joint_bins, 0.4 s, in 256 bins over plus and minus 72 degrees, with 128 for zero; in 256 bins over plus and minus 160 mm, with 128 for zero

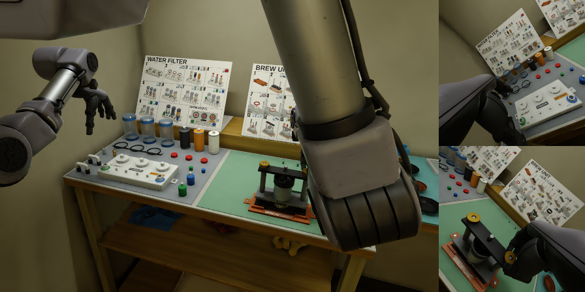R joints -13 25 104 23 -52 1, 416 -389 153, 0 0 -100, 100 8 0, 20, tips 15 30 124, 22 65 125, 5 63 125, -11 40 64, -27 37 58. L joints -5 -12 117 -9 -74 -5, 436 224 236, 0 0 -100, -100 0 0, 96, tips 15 12 123, 26 -105 124, 5 -106 125, -16 -106 122, -40 -102 103. Torso joints 720. Base. Camera -264 -261 569, 87 15 -47, 18 -98 1

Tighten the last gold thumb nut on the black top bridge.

128 123 128 114 127 143 10 129 137 123 128 123 126 128 123 125 128 128 124 128 128 126 128 128 128 128 128 128 255 128 128 128 128 128 128 128 128 128 128 128 128 128 128 128 128 128 128 128
